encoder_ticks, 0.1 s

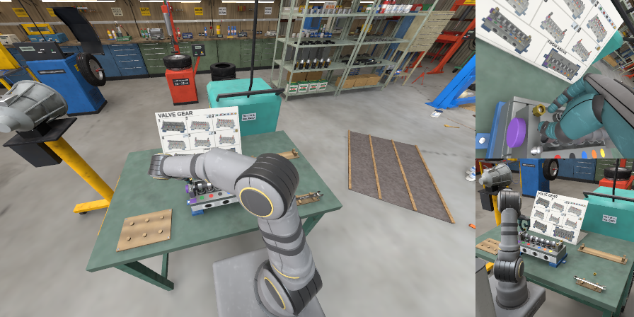R joints -19 19 26 99 -50 65 101, 455 217 139, -1 0 -100, 82 -57 -1, 8, tips 13 25 104, 13 54 106, 5 36 59. Torso joints 537. Base. Camera 19 139 652, 70 -18 -70, -24 -97 0
1831,2263,2346,3179,1481,2790,3193,8,13,25,104,13,54,106,5,36,59,537,0,0,2048

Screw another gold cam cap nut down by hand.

1833,2257,2346,3186,1483,2788,3192,8,13,25,104,13,54,106,5,36,61,537,0,0,2048
